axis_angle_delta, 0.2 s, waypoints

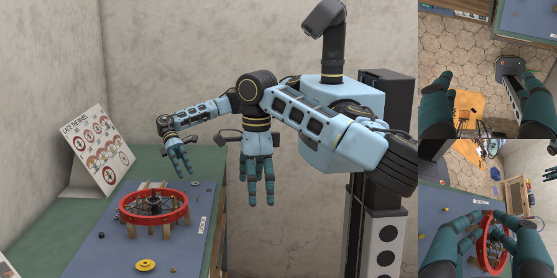R 479 -185 137, -28 83 -48, 16 54 83, 18, tips 19 -17 131, 19 17 131, -19 17 131, -19 -17 131. L 331 340 293, 0 0 -100, 0 -100 0, 112, tips 19 66 131, 19 -66 131, -19 -66 131, -19 66 131. Base. Camera 496 1219 683, -7 -95 -30, -100 8 -2

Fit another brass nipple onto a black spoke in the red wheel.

right position: 0.1 -2.1 0.0; rotation: -0.03 0.75 -0.66 29.6; thumb: 0.0 0.0 0.0; index: 0.0 0.0 0.0; ring: 0.0 0.0 0.0
left position: 0.0 0.0 0.0; rotation: 0.23 -0.97 -0.06 0.1
base: 0.0 0.0 0.0
